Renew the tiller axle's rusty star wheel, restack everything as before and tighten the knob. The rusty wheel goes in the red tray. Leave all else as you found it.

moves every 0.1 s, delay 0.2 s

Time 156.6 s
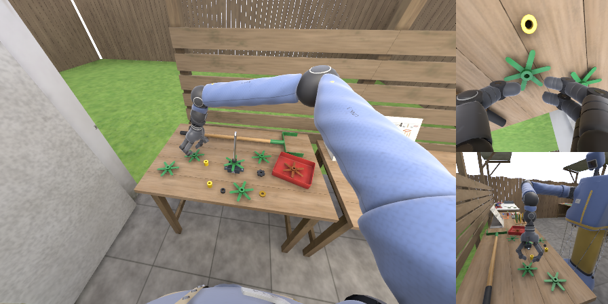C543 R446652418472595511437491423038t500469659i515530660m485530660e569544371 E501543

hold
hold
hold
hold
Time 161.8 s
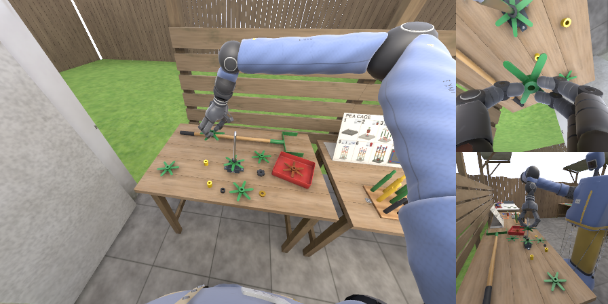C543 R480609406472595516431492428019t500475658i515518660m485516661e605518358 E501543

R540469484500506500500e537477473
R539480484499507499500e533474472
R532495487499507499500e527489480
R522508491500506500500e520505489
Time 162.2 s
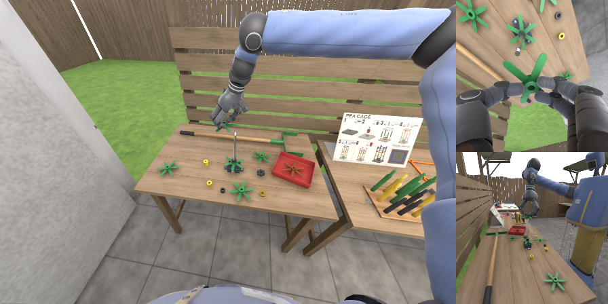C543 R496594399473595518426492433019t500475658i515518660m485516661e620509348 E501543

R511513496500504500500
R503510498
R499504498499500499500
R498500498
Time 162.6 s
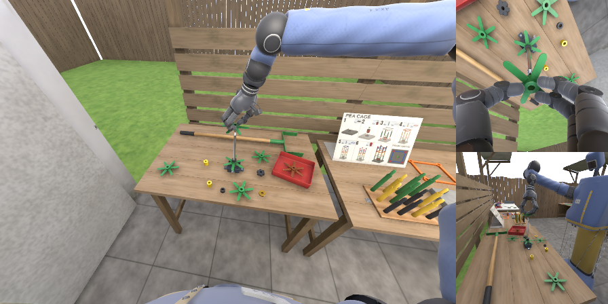C543 R506595396475595520420492440019t500475658i515518660m485516661e629507343 E501543

hold
hold
hold
R499500499500501501500
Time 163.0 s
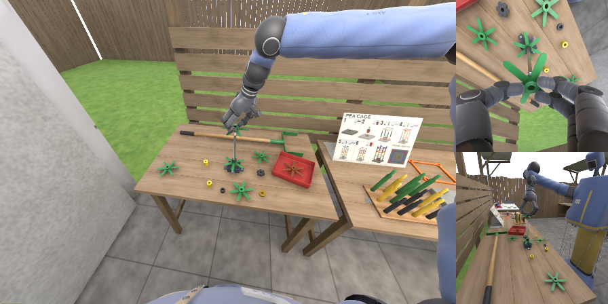C543 R506597396475595520420492440019t500475658i515518660m485516661e629507343 E501543

R499503499500502501500
R499504499500502501500
R499504499
R499504499
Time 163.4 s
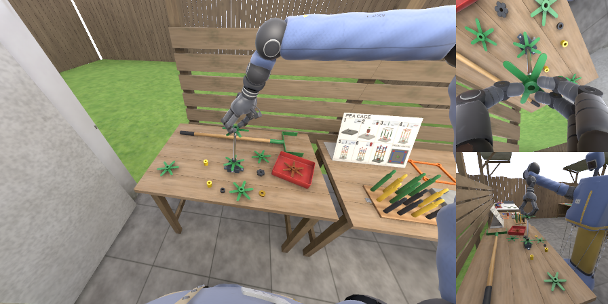C543 R506598396475595520419491442019t500475658i515518660m485516661e629508343 E501543

R499504498
R499504498
R499504499
R499504499
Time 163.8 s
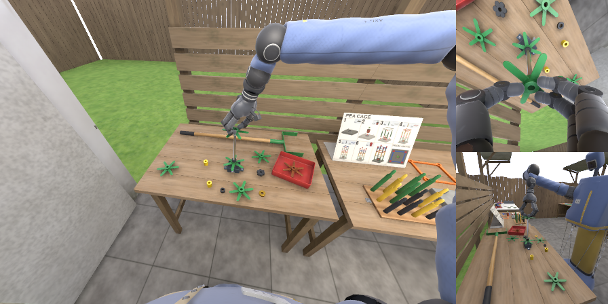C543 R506601396474595520419490442019t500475658i515518660m485516661e630510343 E501543

R499504499
R499504499
R499502499
R499500499
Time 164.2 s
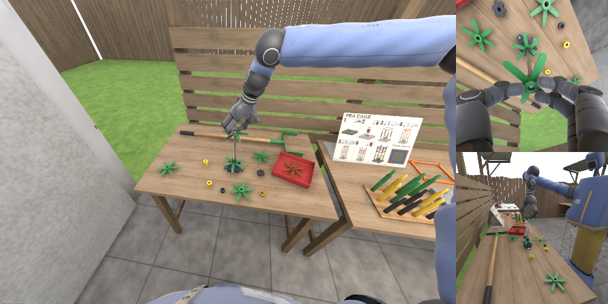C543 R506603396474595520419490442019t500475658i515518660m485516661e630512344 E501543

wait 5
R498498498
hold
hold
hold
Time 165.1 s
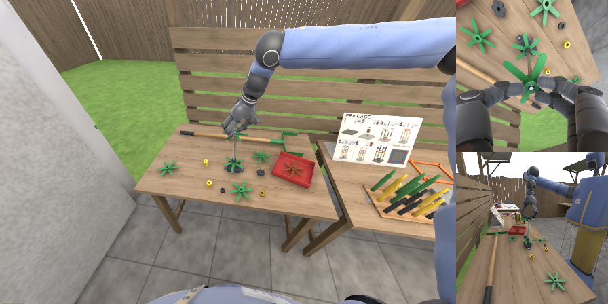C543 R506604396474595520419490442019t500475658i515518660m485516661e630512344 E501543

R499503499
R499510499e503506501
R499519499e502511503
R499525499e503516504
R499528499e502520505
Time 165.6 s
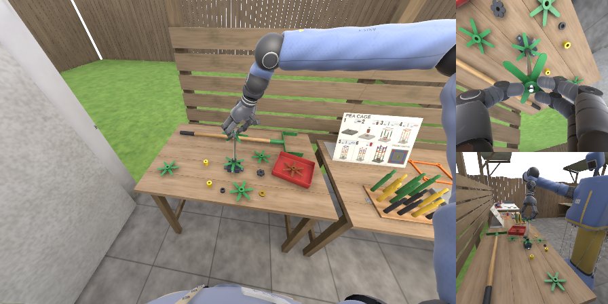C543 R506605396474595520419490442019t500475658i515518660m485516661e630513345 E501543

R499528499i500487493m500489494e502520505
R499528498e503518504
R499528498
R499528498
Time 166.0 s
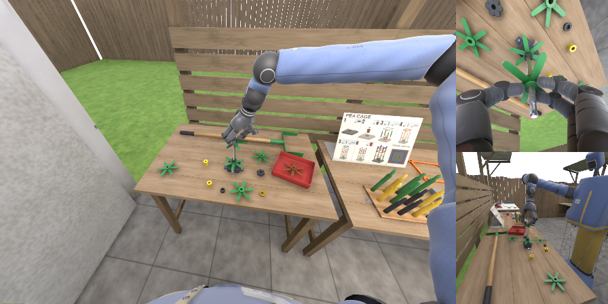C543 R506618396474595520419490442018t500476658i515518660m485515661e629520347 E501543

R499528498
R499528498
R499528498
R500525498e500518503
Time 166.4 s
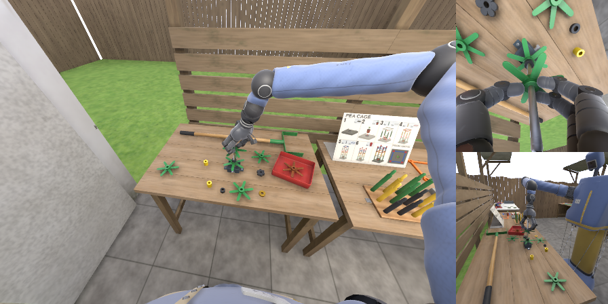C543 R506629396474595520419490442018t500475658i515517660m485515661e629527349 E501543

R500521498e500513502
R499515498e501509501
R499509498t500510495i500490494m500492495
R499503498t500504499i500497499m500497499
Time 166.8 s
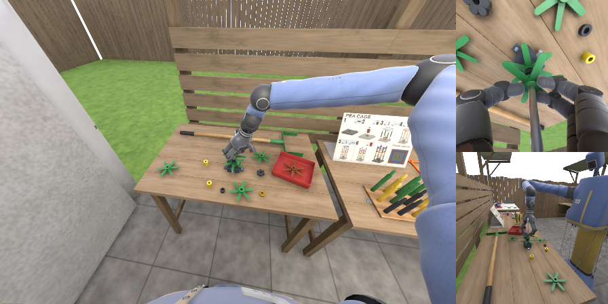C543 R506642396474595520419490442018t500475658i515518660m485514661e628534351 E501543

Rt500499500i500501500m500501500
R499500498t500498500i500502500m500503500
Rt500496500i500504500m500504500
Rt500495500i500505500m500505500
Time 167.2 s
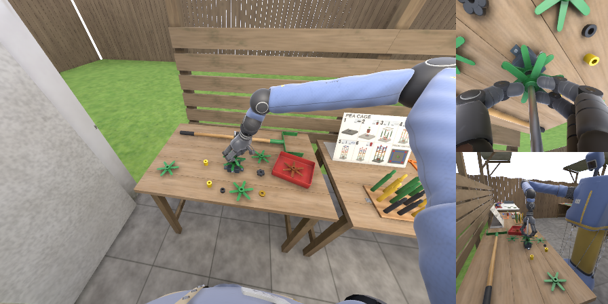C543 R506645396474595520419490442018t500475658i515518660m485514661e628535351 E501543

Rt500490500i500513500m500514499
Rt500490501i500514500
Rt500491501i500513500
R500498499t500496502i500506501m500504500
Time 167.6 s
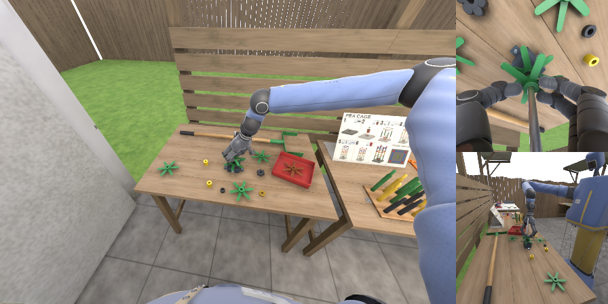C543 R506645396474595520419490442029t500470658i515522659m485521661e628535351 E501543

R501494498t500502501i500500501
R501488496t500504501i500497501
R501480491500502500500t500505500
R501477486500504501500i500498500
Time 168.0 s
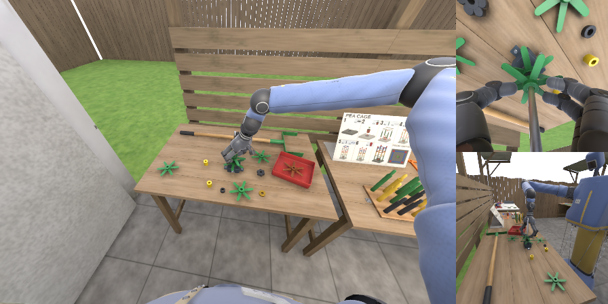C543 R506644396474595520419490442046t500463659i515533660m485530660e629535351 E501543

R496480480500504501500t500502500
R489486476500504500500
R482492474499504500500e488493506
R476497475499504500500t500503500i500497500m500497500e482495510
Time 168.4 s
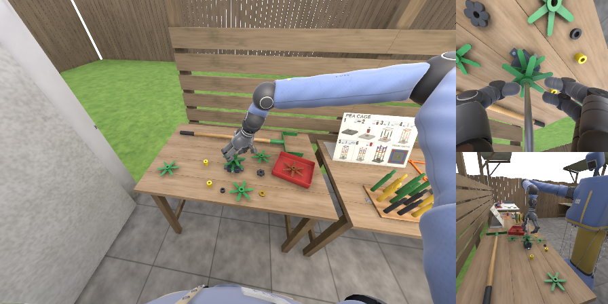C543 R507636390474594521417489445039t500468659i515530660m485530660e631531349 E501543

R467501478499504500500t500503499i500497499m500497499e472499516
R458505483500504500500t500502500i500497500m500498500e462502521
R453508496500505500500t500503498i500497499m500497499e455505523
R453509510500505501500t500501500i500499500m500499500e455508521
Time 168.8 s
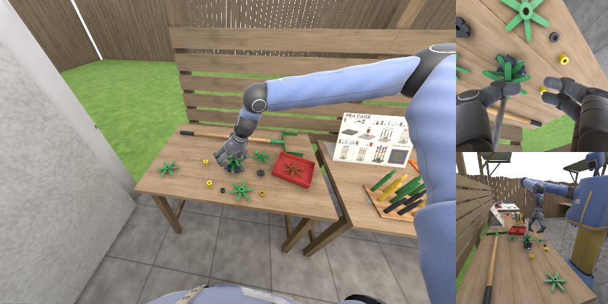C543 R497635380475594522414489451035t500470659i515529660m485528660e622529354 E501543

R457510523500504501500t500502499i500498499m500498499
R462512532500504501500t500499501i500501501m500501501
R469515538500504501500
R475517540500503501500i500501501m500501501e473517510
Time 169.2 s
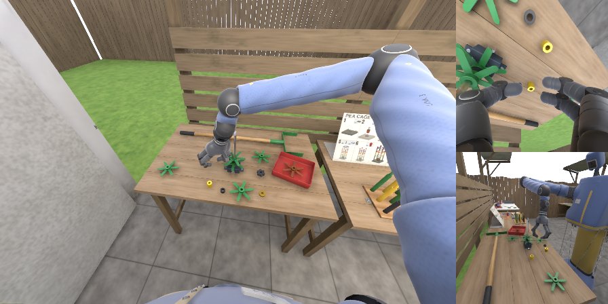C543 R478640384476594523411488457032t500472658i515527660m485526660e602531363 E501543

R481521537501503501500e478518508
R487522530501503501500e484519506
R494520518
R498514508501502500500
